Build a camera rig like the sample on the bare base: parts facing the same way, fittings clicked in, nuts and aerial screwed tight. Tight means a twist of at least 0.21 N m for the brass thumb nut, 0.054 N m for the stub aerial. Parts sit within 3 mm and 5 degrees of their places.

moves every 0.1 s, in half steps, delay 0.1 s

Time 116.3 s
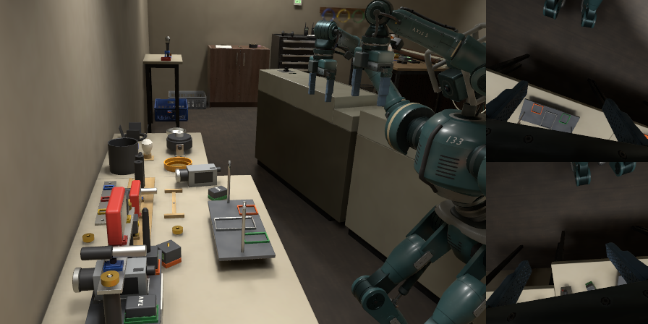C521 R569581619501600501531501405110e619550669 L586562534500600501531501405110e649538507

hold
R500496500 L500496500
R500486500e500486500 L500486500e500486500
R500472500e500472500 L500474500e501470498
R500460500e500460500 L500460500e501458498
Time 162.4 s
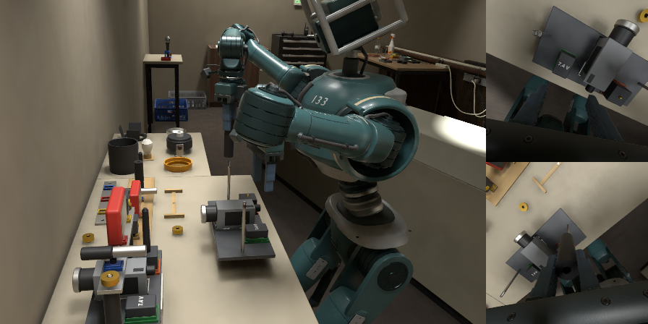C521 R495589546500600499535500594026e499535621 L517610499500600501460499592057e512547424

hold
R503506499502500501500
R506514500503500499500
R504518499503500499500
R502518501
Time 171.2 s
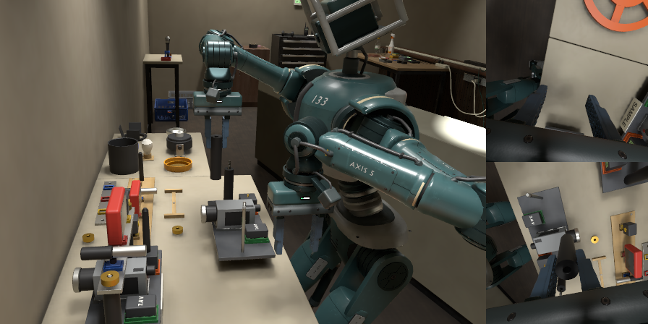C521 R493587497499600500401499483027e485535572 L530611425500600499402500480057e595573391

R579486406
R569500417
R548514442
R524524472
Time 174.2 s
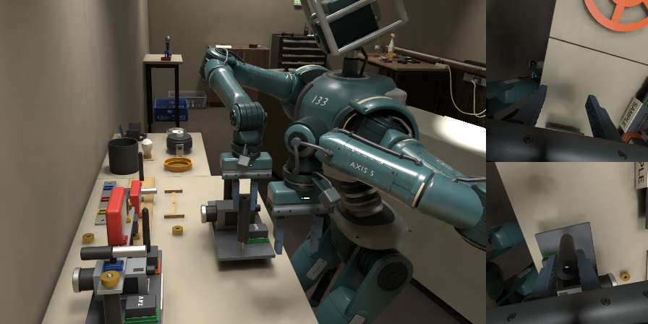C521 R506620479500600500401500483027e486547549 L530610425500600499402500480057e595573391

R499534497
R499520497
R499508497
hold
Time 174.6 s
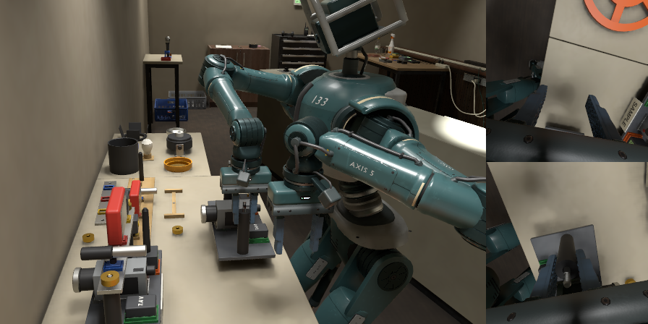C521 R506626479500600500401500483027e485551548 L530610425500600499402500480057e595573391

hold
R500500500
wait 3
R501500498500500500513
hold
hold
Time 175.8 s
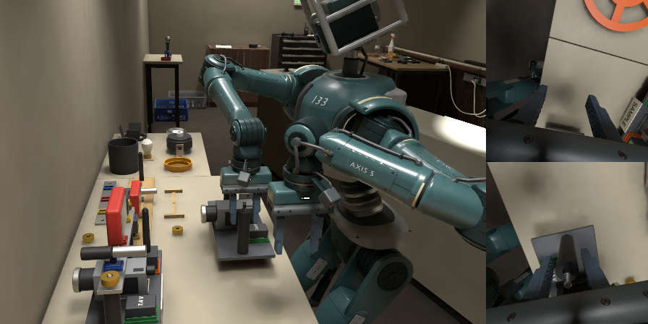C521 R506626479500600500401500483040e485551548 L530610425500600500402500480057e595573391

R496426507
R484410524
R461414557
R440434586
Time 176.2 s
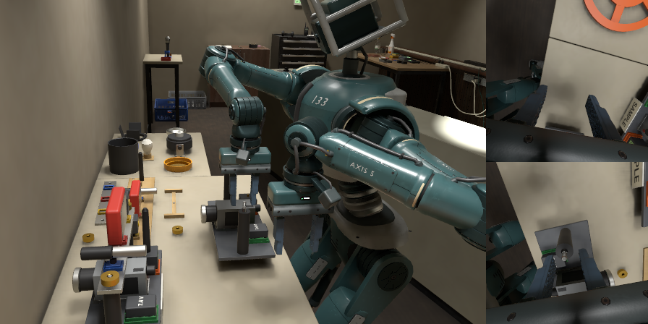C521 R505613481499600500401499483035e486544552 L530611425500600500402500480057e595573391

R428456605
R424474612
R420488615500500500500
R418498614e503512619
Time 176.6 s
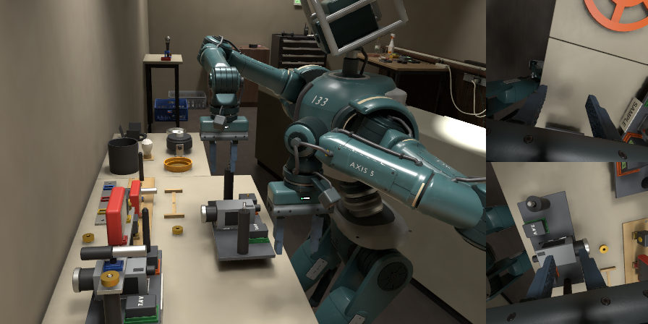C521 R491602501500600500401500483035e482541576 L530611425500600500402500480057e595573391

R418504614e512514611
R421506613e518518605
R423510614e523524598
R420514615e526526588
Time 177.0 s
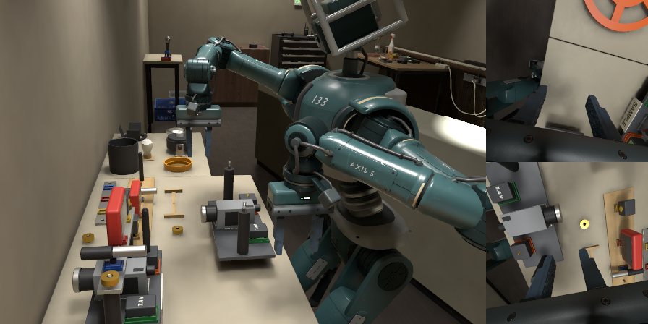C521 R472602528500600499401500483035e485546605 L530611425500600500402500480057e595573391

R418516614e529526579
R419520612
R421522613
R421524613
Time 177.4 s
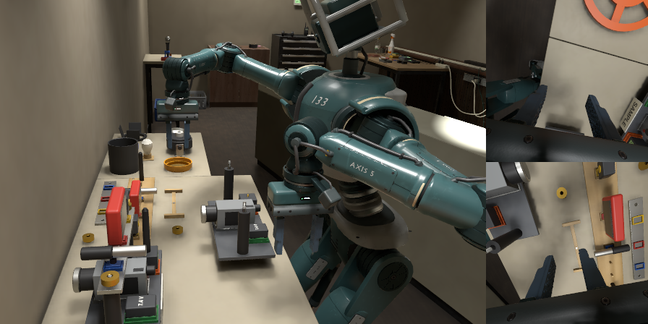C521 R455606552501600500401501483035e491552620 L530611425500600500402500480057e595573391

R421526613499502502500
R422530611
R422532611501500503500e511516518
R422536609e504512508
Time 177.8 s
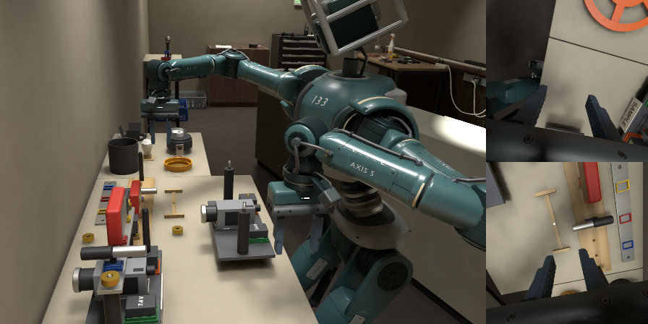C521 R439612576501600499401501484035e495557627 L530610425500600500402500480057e595573391

R422538609
R425544606
R431552595
R447552573
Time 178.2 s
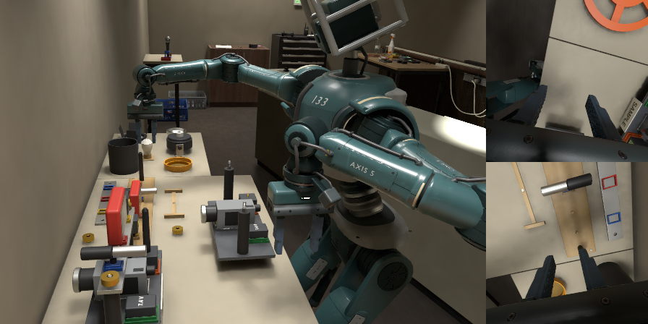C521 R423621599501600499401501484035e493562625 L530610425500600499402500480057e595573391

R469544538
R486530512
R496514499
hold
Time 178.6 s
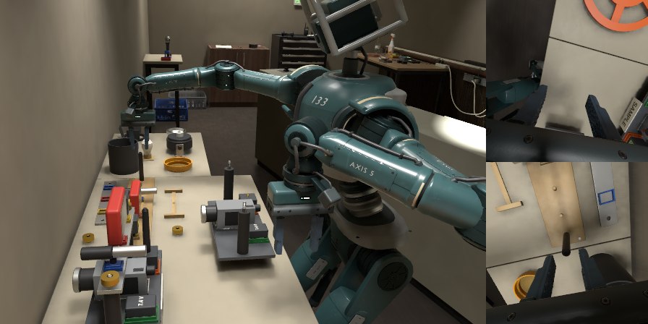C521 R418629607501600500401501484035e490565623 L530611425500600500402500480057e595573391

hold
hold
R503516499
R504534499
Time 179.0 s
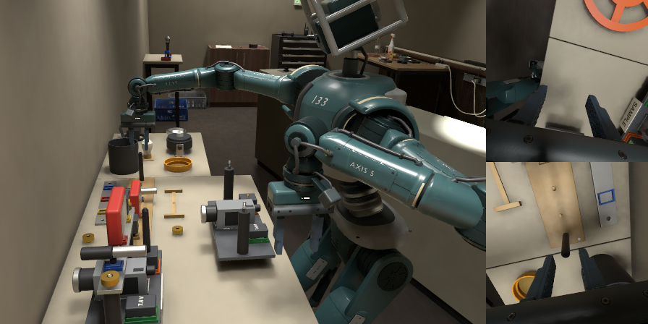C521 R418629606500600500401500484035e491565623 L530611425500600500402500480057e595573391

R502552501
R500562500
R501568498
R500566500
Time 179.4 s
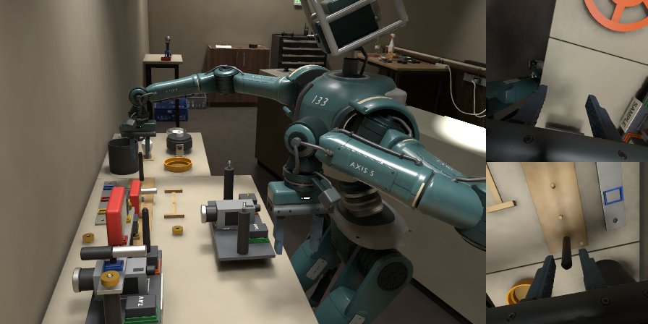C521 R418639606500600500401500483035e490570622 L530610425500600500402500480057e595573391

R498552499
R498534499
R501516498
hold
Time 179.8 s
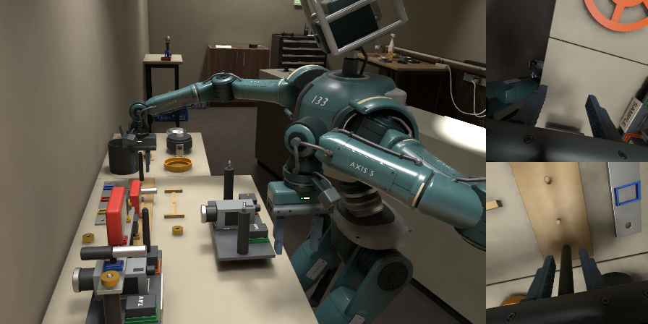C521 R418650606500600500401500483035e489575620 L530611425500600500402500480057e595573391

hold
hold
R499500502500500500497
R499500502500500500496
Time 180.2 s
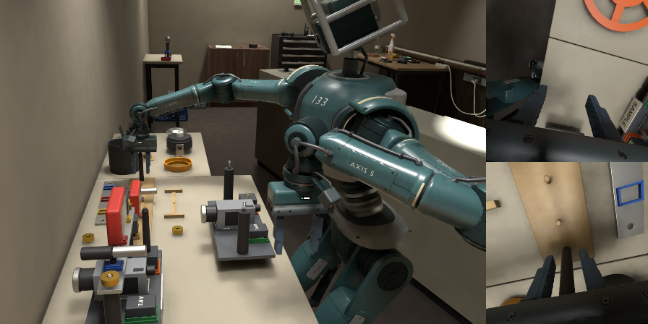C521 R418650606500600500401500483034e489575620 L530611425500600500402500480057e595573391

R500500500500500500497
hold
R500500500500500500497
hold
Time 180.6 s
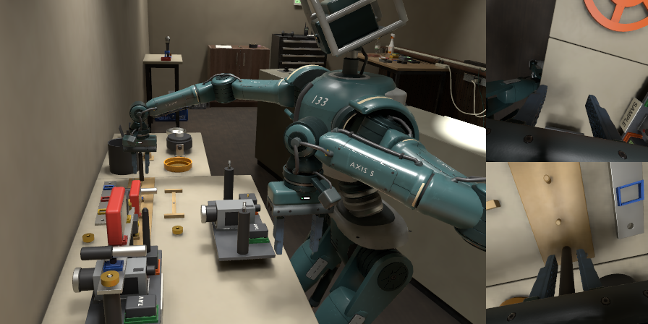C521 R418650606500600500401500483026e489575620 L530611425500600500402500480057e595573391

R500500500500500500497
hold
R500500500500500500497
hold
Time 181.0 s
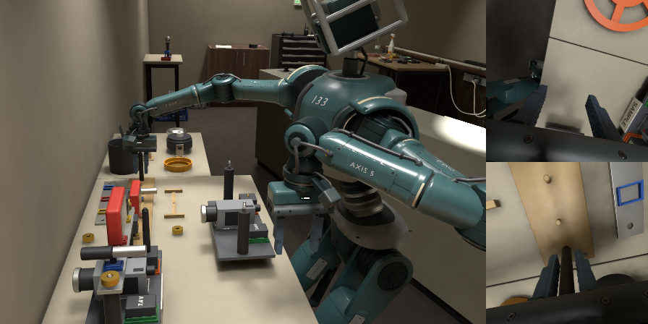C521 R418650606500600500401500483020e489575620 L530611425500600500402500480057e595573391

R500500500500500500497
hold
R500500500500500500497
hold
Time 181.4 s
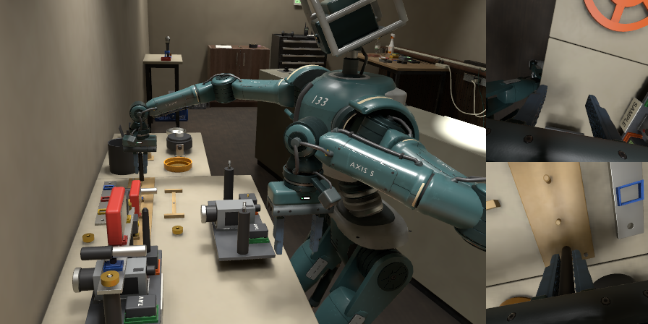C521 R418650606500600500401500483015e489575620 L530611425500600500402500480057e595573391

R500500500500500500497
hold
R500496500
R500482500
R501464496500498500500
R506436483499480502500
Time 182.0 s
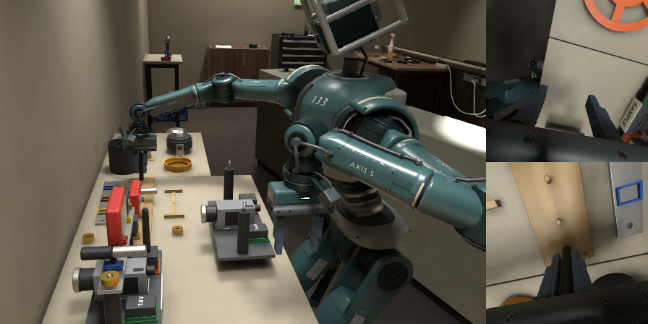C521 R418648606500600500401500483015e490573621 L530611425500600499402500480057e595573391

R514414464500460500500
R528404440502440501500e510446514
R544406418502426501500e511448512
R558414405500418500500
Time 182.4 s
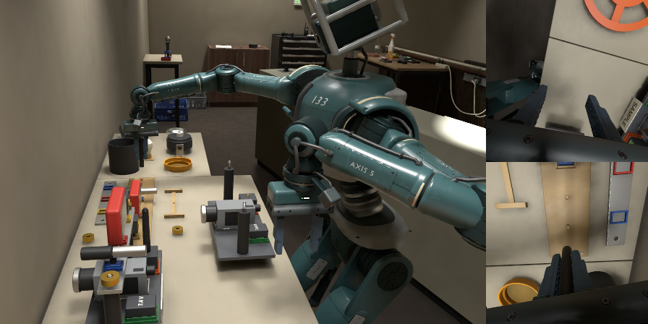C521 R421633599500600500409500459015e491566624 L530610425500600499402500480057e595573391

R569422405500418500500
R577430405500418500500
R585436408501418498500
R591444410501418498500
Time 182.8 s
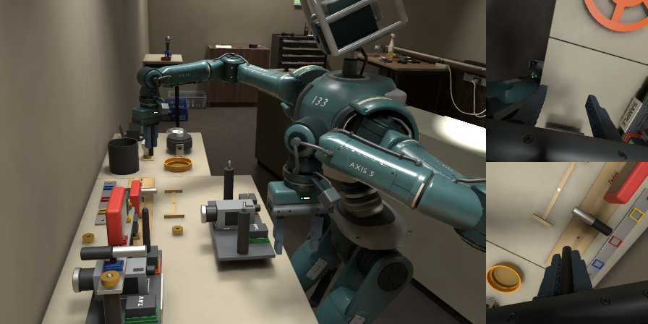C521 R435616580499600500448500415015e494559626 L530610425500600500402500480057e595574391

R597450410500418500500
R604458412500418500500e497472489
R610464416501418498500
R613474419501418498500
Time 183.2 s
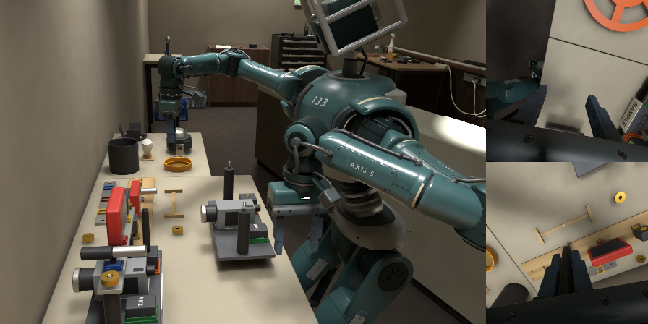C521 R457604559499600501512501401015e494552624 L530610425500600499402500480057e595573391

R618484423501418498500
R621496426501418498500
R624510431501416498500e474490458
R623532439499416497500e471498446
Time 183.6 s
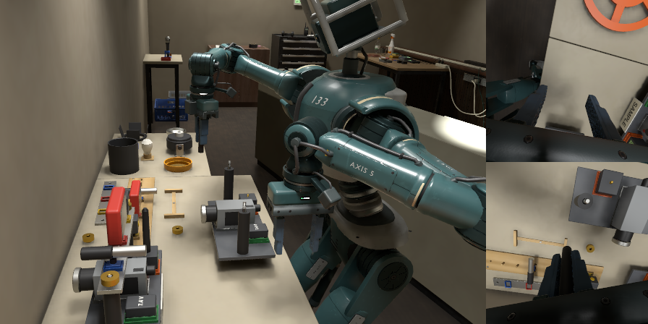C521 R478601546499600501559502420015e491550619 L530611425500600499402500480057e595573391

R618552448499418497500e466512443
R602578464499420497500e466530443
R583594477499426497500e469544448
R552578490499450497500
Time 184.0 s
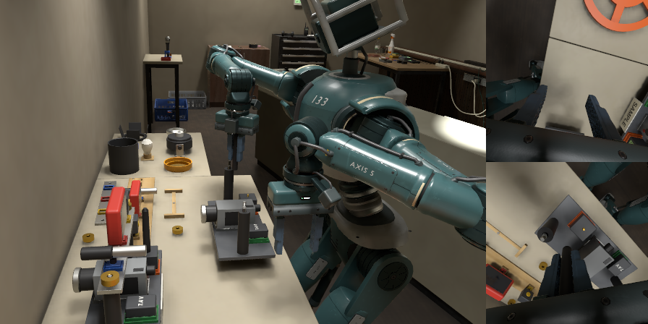C521 R502611535499600501594501467015e485552608 L530610425500600499402500480057e595573391

R522550497499476497500
R504522499500494500500
hold
hold
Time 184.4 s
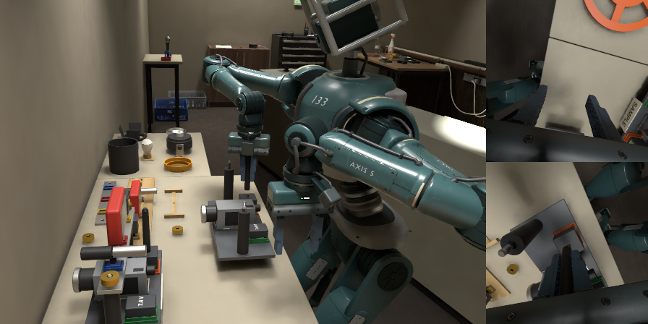C521 R509623534499600500600501491015e481558603 L530610425500600499402500480057e595573391

hold
R503502499
R504506499
R504508499
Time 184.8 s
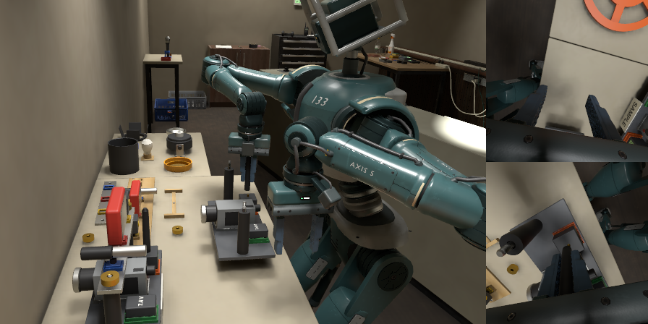C521 R509624534499600500600501490015e481558603 L530611425500600500402500480057e595573391

R502508501
R502512501
R500514500
R501514498
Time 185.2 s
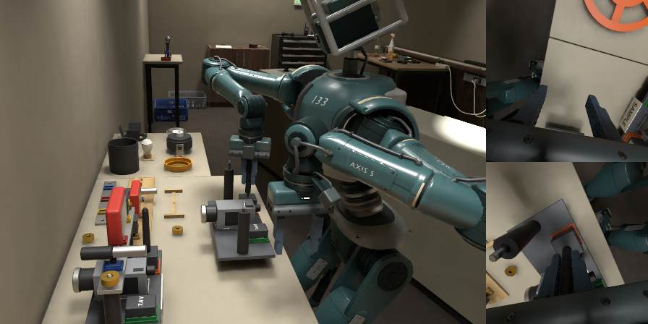C521 R510626534499600501600501490015e481560602 L530611425500600500402500480057e595573391

R501510498
R500508500
hold
R499504502
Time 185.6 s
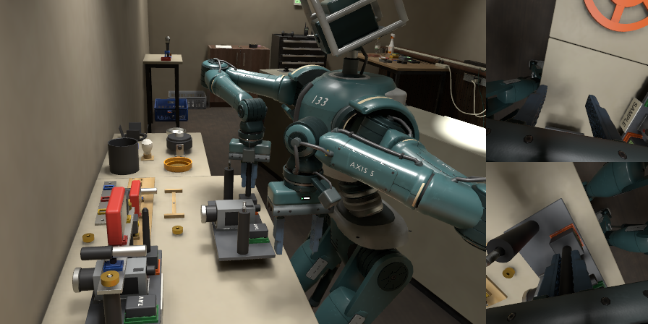C521 R510627534499600500600501490015e481561602 L530610425500600500402500480057e595573391

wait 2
R499504502500544500496
R499504502500588500509
R499504502500608500500e499498502
R499504502501610498500
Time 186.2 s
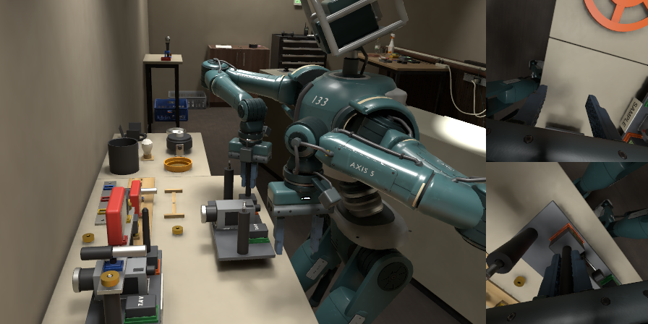C521 R510627534499600500592501462015e481561602 L530611425500600500402500480057e595573391

R499504502501610498500
R499504502500610500500
R499504502500610500500
R499504502500610500500e499498502
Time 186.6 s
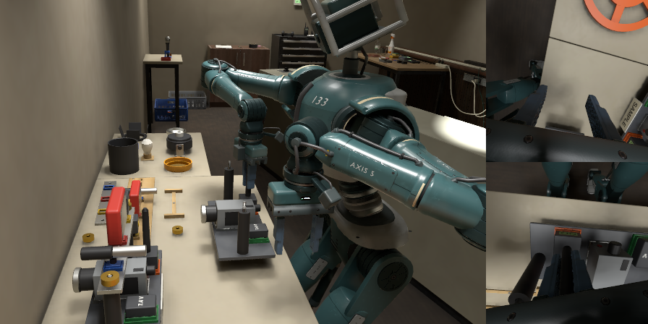C521 R510628534499600500529501404015e481562602 L530611425500600500402500480057e595573391

R499504502499612497500
R499504502501610498500
R499504502500610500500
R499504502500610500500e500500500
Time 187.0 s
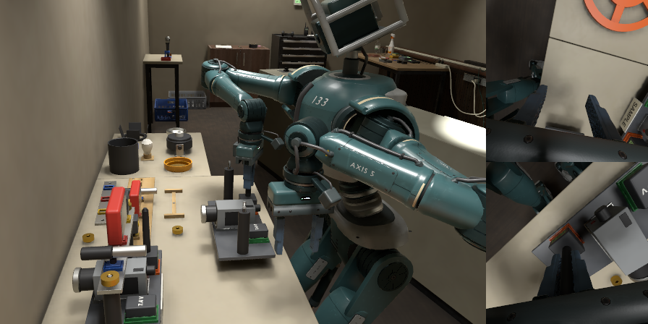C521 R510628534500600500461500408015e481562602 L530611425500600500402500480057e595573391

R499504502500612500500
R499504502500610500500
R499504502500610500500
R499504502500612500500e499500504
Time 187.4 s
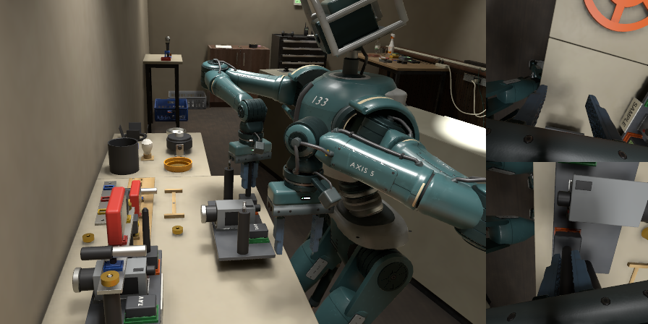C521 R510628534499600500404499471015e481562602 L530611425500600500402500480057e595573391

R499504502501612498500
R499504502501610498500
R499504502500610500500
R499502502500610500500e501500498
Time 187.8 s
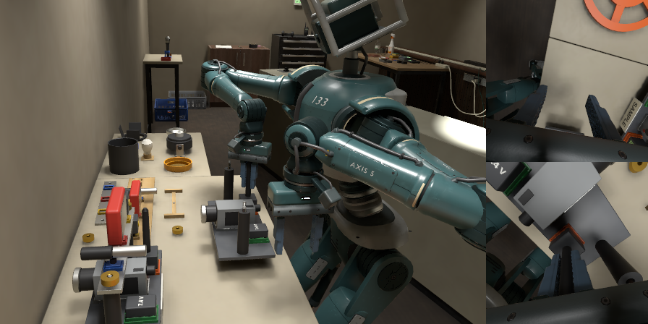C521 R510628534500600500412500548015e481562602 L530611425500600500402500480057e595573391

R499502502500610500500
R499504502500610500500
R499504502501610498500e501500498
R499502502501610498500
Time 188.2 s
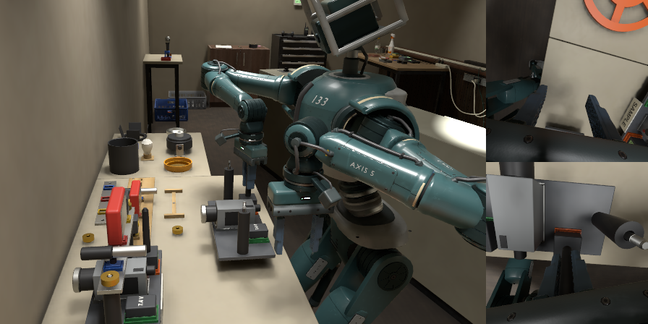C521 R510628534499600500473500596015e481562602 L530611425500600500402500480057e595573391

R499502502500610500500
R499502502500610500500
R499502502500610500500
R499502502500602500510e500500500
